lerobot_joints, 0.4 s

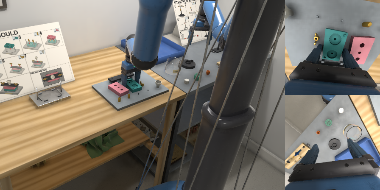R joints 15 12 99 0 -111 2, 486 -325 198, 0 0 -100, 30 96 0, 94. L joints -19 10 72 0 -82 29, 463 80 32, 0 0 -100, -16 99 0, 68. Torso joints 845. Base. Camera -693 681 844, 71 -42 -56, -45 -89 10
{"right_j1.pos": 15.2, "right_j2.pos": 11.8, "right_j3.pos": 99.3, "right_j4.pos": 0.3, "right_j5.pos": -111.1, "right_j6.pos": 2.1, "right_grip.pos": 100, "left_j1.pos": -19.4, "left_j2.pos": 9.7, "left_j3.pos": 72.1, "left_j4.pos": 0.2, "left_j5.pos": -81.9, "left_j6.pos": 28.5, "left_grip.pos": 72, "t1.pos": 845.0, "forward.pos": 0.0, "left.pos": 0.0, "turn_left.pos": 0.0}

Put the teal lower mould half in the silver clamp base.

{"right_j1.pos": 15.2, "right_j2.pos": 11.8, "right_j3.pos": 99.3, "right_j4.pos": 0.3, "right_j5.pos": -111.1, "right_j6.pos": 2.1, "right_grip.pos": 100, "left_j1.pos": -19.4, "left_j2.pos": 9.6, "left_j3.pos": 72.2, "left_j4.pos": 0.2, "left_j5.pos": -81.9, "left_j6.pos": 28.5, "left_grip.pos": 49, "t1.pos": 845.0, "forward.pos": 0.0, "left.pos": -0.1, "turn_left.pos": 0.0}
